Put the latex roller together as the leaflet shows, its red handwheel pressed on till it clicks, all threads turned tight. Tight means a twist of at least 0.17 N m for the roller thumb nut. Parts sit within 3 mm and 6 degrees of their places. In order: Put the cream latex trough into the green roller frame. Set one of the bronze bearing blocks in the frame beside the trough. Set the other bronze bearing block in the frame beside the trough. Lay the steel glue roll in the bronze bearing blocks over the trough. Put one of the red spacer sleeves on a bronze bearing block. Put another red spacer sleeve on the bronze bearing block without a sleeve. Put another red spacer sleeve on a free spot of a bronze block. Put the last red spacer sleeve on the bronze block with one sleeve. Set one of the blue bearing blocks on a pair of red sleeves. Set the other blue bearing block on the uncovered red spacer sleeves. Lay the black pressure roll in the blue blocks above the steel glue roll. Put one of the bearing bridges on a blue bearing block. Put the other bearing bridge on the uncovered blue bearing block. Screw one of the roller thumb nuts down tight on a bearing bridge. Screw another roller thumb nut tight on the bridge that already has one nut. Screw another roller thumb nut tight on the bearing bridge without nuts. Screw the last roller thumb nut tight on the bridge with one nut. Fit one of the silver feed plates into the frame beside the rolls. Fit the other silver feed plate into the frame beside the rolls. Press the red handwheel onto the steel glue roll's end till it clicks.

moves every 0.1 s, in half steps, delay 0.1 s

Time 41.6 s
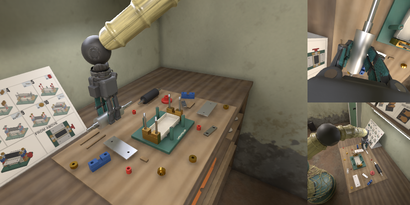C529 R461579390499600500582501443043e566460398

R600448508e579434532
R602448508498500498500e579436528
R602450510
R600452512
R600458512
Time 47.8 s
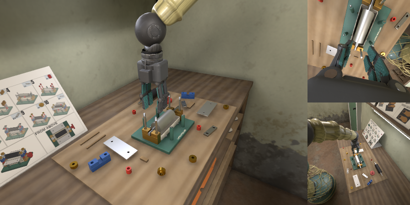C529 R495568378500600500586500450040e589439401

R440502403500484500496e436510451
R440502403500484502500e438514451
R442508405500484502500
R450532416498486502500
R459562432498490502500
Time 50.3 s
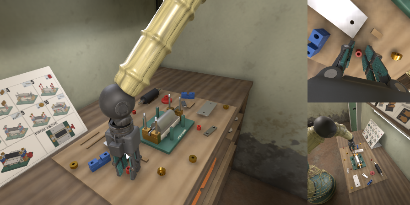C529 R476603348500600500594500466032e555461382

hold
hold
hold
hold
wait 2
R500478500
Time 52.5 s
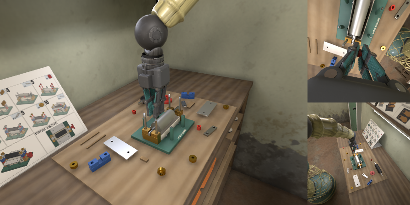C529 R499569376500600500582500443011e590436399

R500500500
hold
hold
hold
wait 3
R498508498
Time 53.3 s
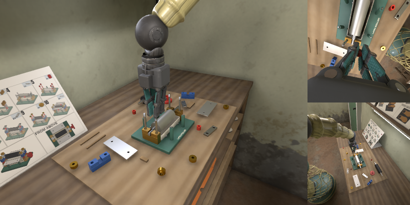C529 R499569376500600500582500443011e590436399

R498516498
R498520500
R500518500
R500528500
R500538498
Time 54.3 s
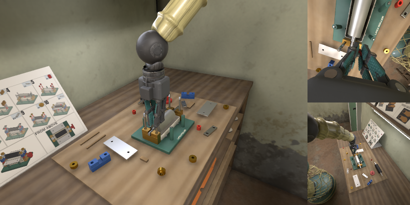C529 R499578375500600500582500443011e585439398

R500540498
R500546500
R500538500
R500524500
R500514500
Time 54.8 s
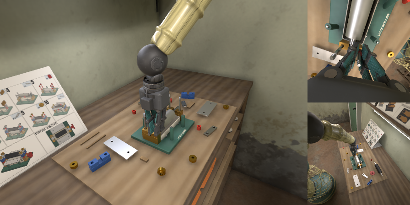C529 R499588375500600500582499443011e580444398

hold
hold
R500500498500500500511
hold
hold
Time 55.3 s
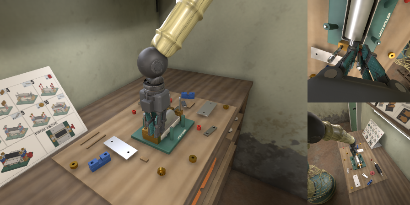C529 R499588375500600500582500443022e580444398

hold
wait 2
R500480500e514494509
R500454500
R502426500
R500408504500502500500
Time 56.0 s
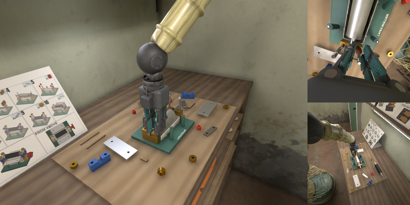C529 R499582376500600500582500443022e585440399

R487412525500512500500
R476436553500522500504
R465482575498530498500e501516518
R458520588500534498503e479538523
R458540594500538500500
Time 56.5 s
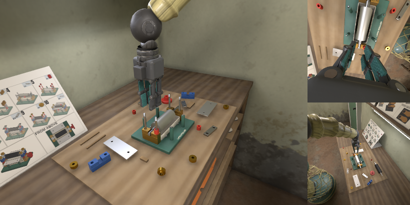C529 R493567388500600499570499429028e588440402

R458542592500538500500
R460540590502538500500
R458542592502536500504
R458542592502536502500
R458544592502538502500
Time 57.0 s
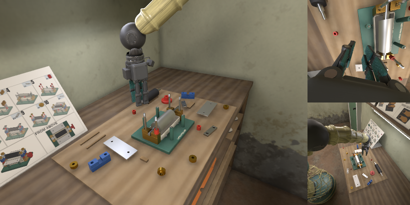C529 R481578413501600499542499409032e579454406

R462548584502534500500
R467552571502530500500
R478550543502518502500
R491542518502508502500e486534507
R500528504e494518506
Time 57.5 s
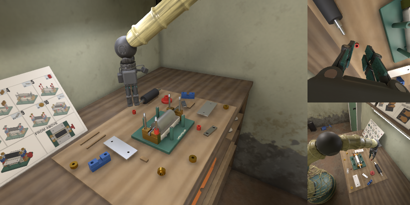C529 R472591431501600499518499402032e571468408

R500516500e496508502
Re498502500
R500502498
hold
hold
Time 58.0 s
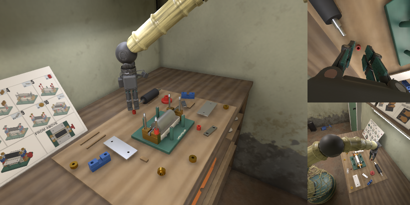C529 R472594431500600500517500401032e570470409

R500514500
R500530500502498500500
R500536500
R500532500
R500520500
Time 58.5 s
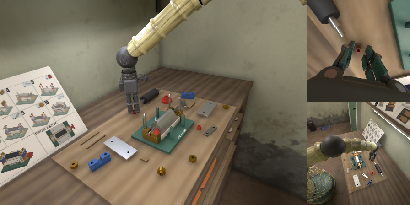C529 R472600432500600500518500402032e568473409

R500510500
hold
hold
R500500498500500500468
hold
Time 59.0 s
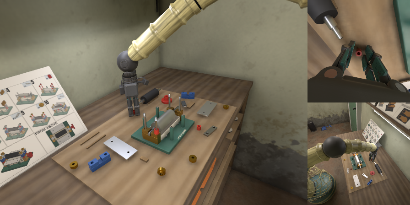C529 R472603432500600501518500402031e568474409

hold
hold
hold
hold
R502480500
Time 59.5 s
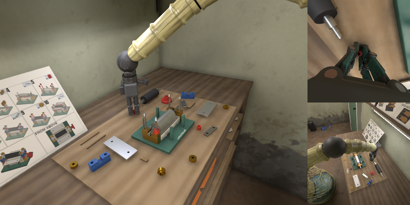C529 R472603432500600500518500402012e567474409

R508460496
R529442487
R551436478
R565432475e562424507
R573434473e568424505
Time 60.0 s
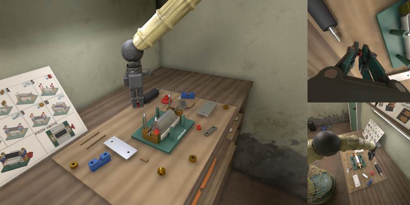C529 R482588428499600501518501402012e578459409

R577438471
R575436469
R575436471498500498500
R575436471
R575440473
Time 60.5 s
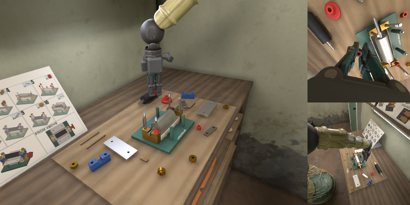C529 R503571421499600500518501402012e597438407

R567450475
R545484482e536476500
R522516491e508500506
R506526498e494508506
R500516500
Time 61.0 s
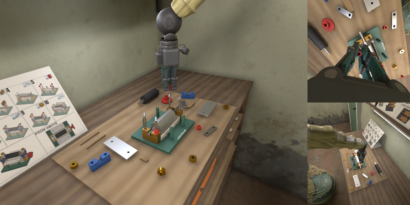C529 R513568417500600500518500402012e605433407

R500504498
hold
hold
hold
hold
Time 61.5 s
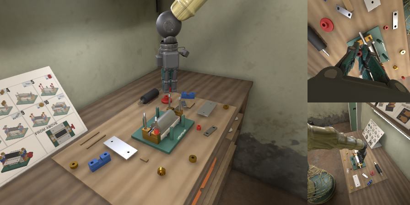C529 R513569417500600500518500402012e604433407

hold
R500498498
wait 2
R500506498
R500514498500502500500
R500516500
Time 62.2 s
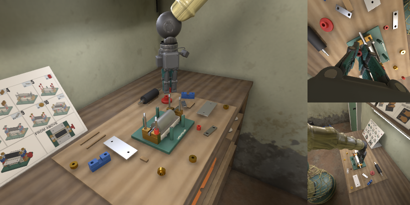C529 R513570417500600500517500401012e604433407

R500518500
R500530498
R500538498
R500526500
R500510500
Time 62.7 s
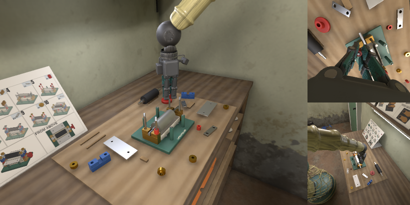C529 R513578417500600500517500401012e600436407

hold
hold
R500520498
R500540498
R500544500
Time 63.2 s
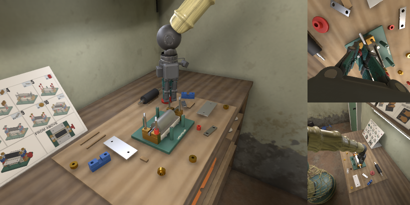C529 R513582417500600500517500401012e597438408

R500536498
R500524498
R500512498
R500506498
hold
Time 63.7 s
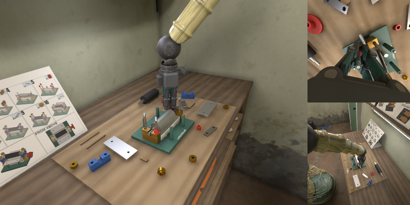C529 R513588417500600500517500401012e594441408

hold
R500500500500500500512
hold
hold
hold
hold
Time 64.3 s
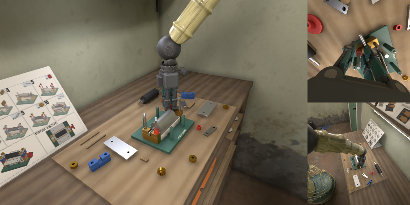C529 R513588417500600500517500401024e594442408

hold
R500476498e516492503
R500450498
R504420496500498500500
R512406491500492500500
R535420472500470500500
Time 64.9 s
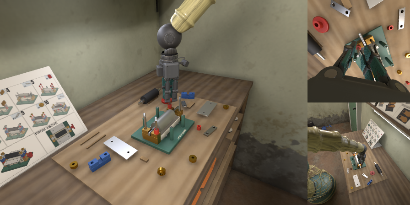C529 R514573416500600500519500402024e603434407

R562450453500448498500e580470512
R581486440500434498500
R585516436498430498500
R579544437498434498500
R566564447500442500500
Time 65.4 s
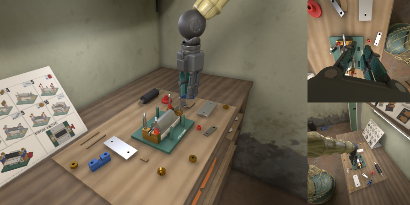C529 R534571401500600500569500428024e620430411

R544584464500462500500e477528521
R521592481498482498500e449538518
R506578494498494498500e448534508
R502554498500498500500e462524502
R502530498
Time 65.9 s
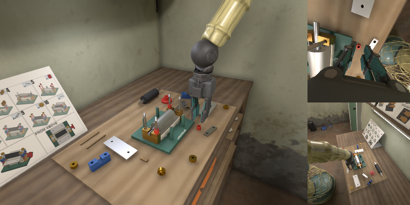C529 R541592396501600500582499443024e610437414

R500514498
R498506500
R500502500
hold
hold
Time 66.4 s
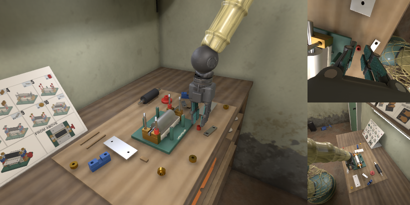C529 R541594396501600500582499442024e608438414

R498514500
R498530500
R498536500
R498530498
R500520498
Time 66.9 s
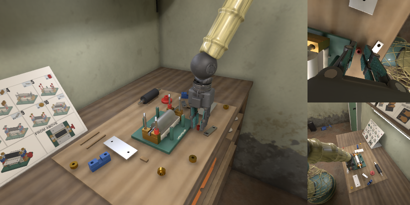C529 R540601396501600500582499442024e603441414

R500512498
hold
R500500500
R500498500500500502476
hold
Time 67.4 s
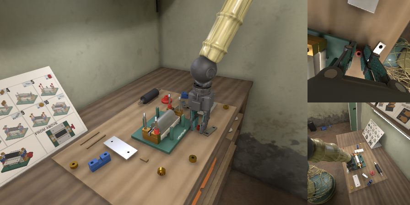C529 R541602396500600500582500442019e601442413

R500500500500500500500
hold
hold
R500500498
hold
hold
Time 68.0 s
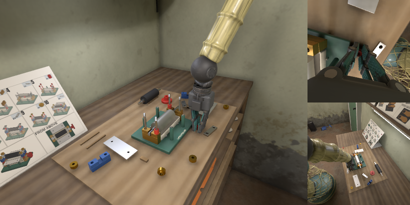C529 R541602396500600500582500442011e601442413

hold
R500482500
R500460500
R496436502e554476508
R490418508
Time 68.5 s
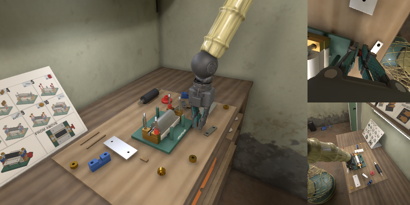C529 R540594397500600500582500442011e608438414

R477414519
R465418528
R454422536
R450426540e524502511
R450432538e516504511
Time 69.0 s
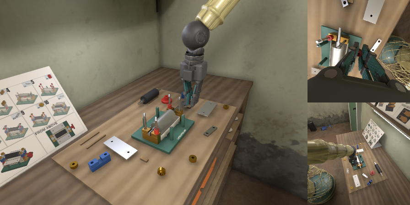C529 R530572404500600499582499442011e620435416

R454444536
R469476525
R483512511
R494522504
R498516500
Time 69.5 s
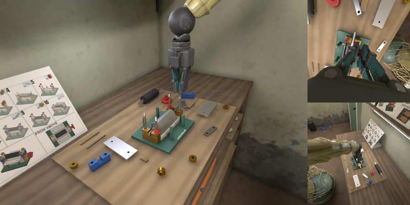C529 R523568410500600500582499442011e618437418

hold
hold
hold
hold
hold
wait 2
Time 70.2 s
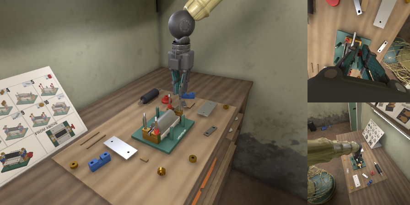C529 R523569410500600500582500442011e618437418

R500508500
R500516500
R500518500
R500518500
R500530498
R500538498
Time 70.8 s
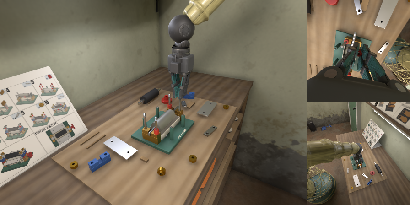C529 R523573410500600500582500442011e615439418

R500526500
hold
R502500498
hold
R498504498
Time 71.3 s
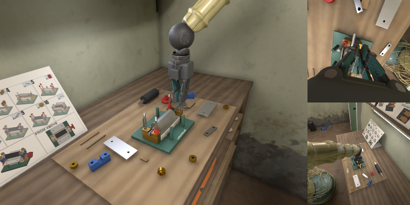C529 R523578410500600500582500442011e613440418

R500520500
R500536500e482520507
R498540500e480522509
R500536500
R500524498
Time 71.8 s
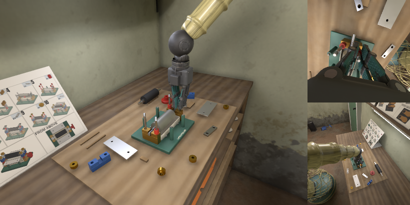C529 R523585410500600500582499442011e609444419

R500514498
hold
R500502500
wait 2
R500502500500500498513
hold
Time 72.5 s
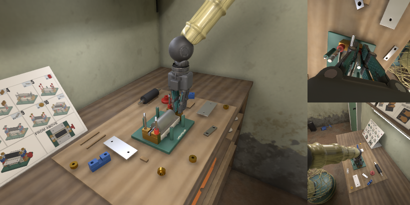C529 R523588410500600500582500442011e607445419

hold
hold
hold
hold
R500478498
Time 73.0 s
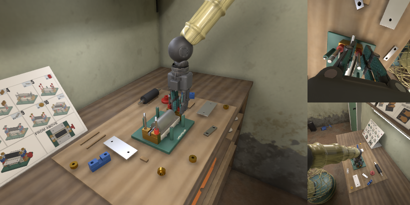C529 R523588410501600500582499443024e607445419

R500454498
R500426496
R499410488e546466490
R486420461500498500500
R475448431500494500503
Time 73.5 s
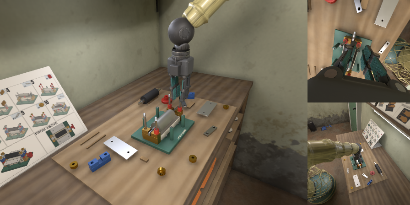C529 R522570407500600500582500443024e615437416

R466484410500492500503
R462512400500492500500
R464526400500492500500e430500461
R464526402498492500504
R464526400498492500500
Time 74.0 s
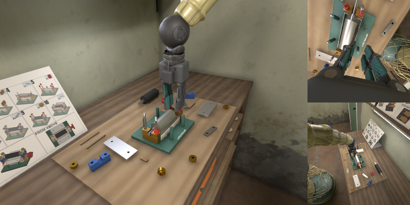C529 R513572381501600500586499449028e600434404

R462526400500492500500
R462526400500492502500
R464524400498492502500e436510451
R466526402498492502503e436514451
R464526402500492500500e436516445
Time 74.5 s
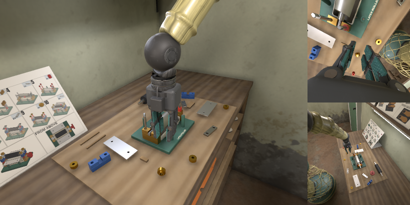C529 R503579354500600500590500456031e581435389

R464526398500492500500
R462526400498492502500
R464526402498494502500
R466524404500494502500
R466524404500492500503e447526442
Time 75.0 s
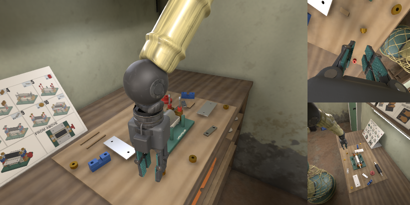C529 R494586327500600500593500462031e564440370

R468526410498492500500
R478530443
R491532474500498502500
R498524492
R500514498
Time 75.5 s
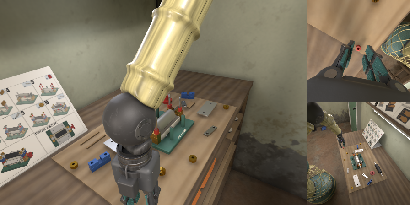C529 R489594313500600500594500466034e555447361

R500506500
hold
R500500500
hold
R500502500
R498514500
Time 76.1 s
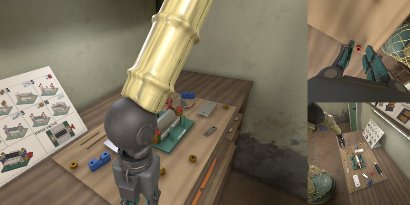C529 R489595313500600500594500466034e554447360

R498528498
R498532498
R498528498
R500520500
R502512502
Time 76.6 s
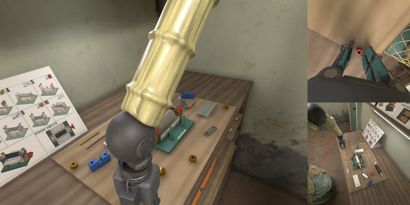C529 R489602312500600500594500466034e551452358

hold
R500500498
R500500498500500500466
hold
R500500500
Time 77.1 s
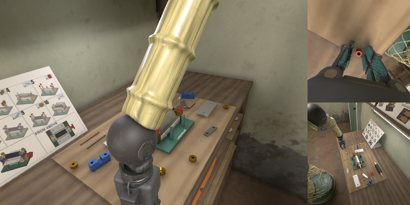C529 R489603312500600500594500466018e550452358

hold
hold
hold
R500480502
R500460508500502500500
